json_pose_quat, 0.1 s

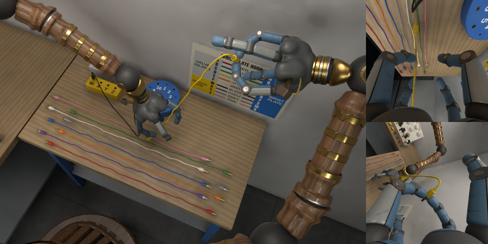R 681 -222 649, -21 92 -34, 85 34 40, 7, tips 0 -13 161, 115 0 177, 0 14 161, -129 0 171. L 632 -48 152, 10 -44 -89, 55 77 -32, 80, tips 0 49 179, 50 0 179, 0 -50 179, -50 0 179. Base. Camera 214 -379 1243, 39 23 -89, 59 -81 5
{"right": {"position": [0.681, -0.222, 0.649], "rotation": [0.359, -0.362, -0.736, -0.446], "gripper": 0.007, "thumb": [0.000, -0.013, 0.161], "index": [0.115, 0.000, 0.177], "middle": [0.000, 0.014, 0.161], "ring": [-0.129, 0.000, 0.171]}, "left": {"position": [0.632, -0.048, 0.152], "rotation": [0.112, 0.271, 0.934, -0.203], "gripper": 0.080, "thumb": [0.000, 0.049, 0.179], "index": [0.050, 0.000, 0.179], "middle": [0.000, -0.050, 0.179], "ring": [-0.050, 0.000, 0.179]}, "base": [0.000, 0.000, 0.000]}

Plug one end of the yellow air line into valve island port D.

{"right": {"position": [0.681, -0.223, 0.649], "gripper": 0.000, "thumb": [0.000, -0.006, 0.156], "middle": [0.000, 0.001, 0.152]}, "left": {"thumb": [0.000, 0.050, 0.179]}}
